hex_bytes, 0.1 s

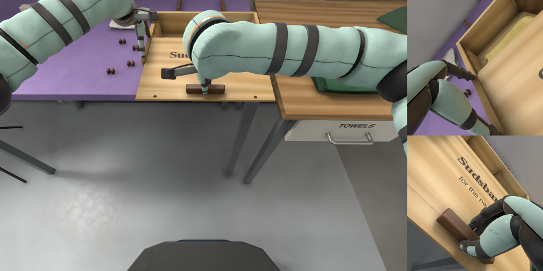R 4 344 354, 1 100 0, 1 0 100, 13, tips 13 25 104, 17 50 105, 3 51 105. L -178 342 534, 0 100 1, 4 1 -100, 81, tips 13 12 102, 18 -89 104, 3 -113 99. Base. Head 0 45. Camera 435, 0 86 52, 100 0 0

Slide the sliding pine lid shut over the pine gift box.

7FE829807800800800FF3800800800800800800800800800800800800800800800000800800800800800800800800800800800800800800
